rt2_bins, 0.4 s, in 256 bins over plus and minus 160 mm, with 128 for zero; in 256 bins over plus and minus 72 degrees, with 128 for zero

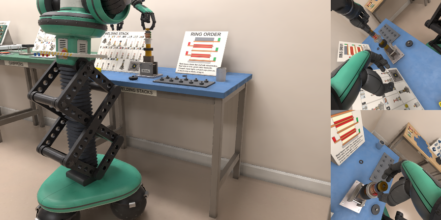R 470 -48 1043, 0 0 -100, 16 -99 0, 34, tips 15 22 124, 24 71 125, 7 71 126, -10 40 64, -22 39 58. L 455 217 1040, 0 0 -100, 0 100 0, 36, tips 15 -21 124, 24 -73 126, 6 -72 125, -10 -40 66, -21 -39 60. Base. Camera -790 -1147 1049, 76 58 -30, 61 -79 -1

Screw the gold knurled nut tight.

0 129 129 127 128 128 208 164 128 128 128 128 128 128 128 128 128 128 128 129 128 128 129 128 128 128 128 128 128 159 128 128 128 128 128 128 128 128 128 128 128 128 128 128 128 128 128 128
